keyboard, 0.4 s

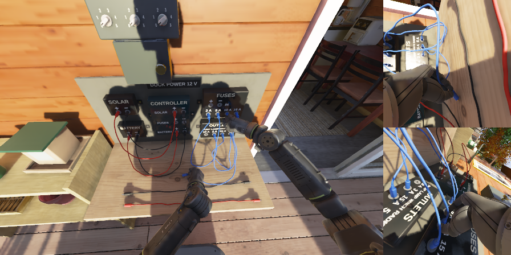R 168 428 470, -5 24 97, -100 0 -6, 12, tips 13 22 104, 12 57 105, 5 37 62, -9 34 56, -18 33 50. L -9 617 284, -53 74 40, -60 0 -80, 3, tips 12 -34 104, 17 -44 104, 2 -55 109, -9 -35 53, -18 -33 48. Base. Camera 654, 0 71 70, 100 0 0

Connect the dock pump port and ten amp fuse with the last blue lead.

L> d8 f11 s3 q3 l1 x1
